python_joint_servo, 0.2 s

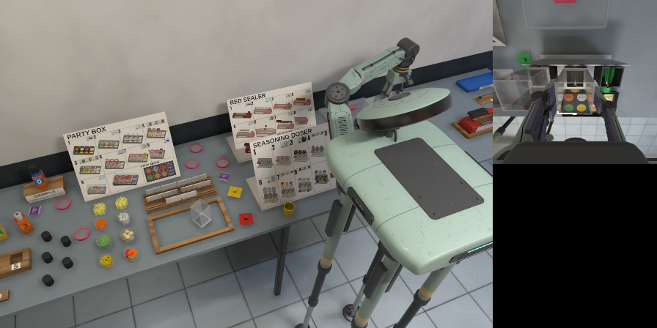R joints 9 112 78 72 -108 -108 -86, 605 -419 1041, 0 1 -100, 0 -100 -1, 55. Torso joints 609. Base. Camera -503 708 2107, 64 -25 -72, -36 -93 0
arm.servo_j([0.151, 1.955, 1.362, 1.263, -1.885, -1.880, -1.501])
arm.gripper.move(0.055)
torso.move(0.609)
base.move(0.000, 0.000, 0.000)

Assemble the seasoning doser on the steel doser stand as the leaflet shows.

arm.servo_j([0.147, 1.947, 1.363, 1.274, -1.880, -1.873, -1.506])
arm.gripper.move(0.046)
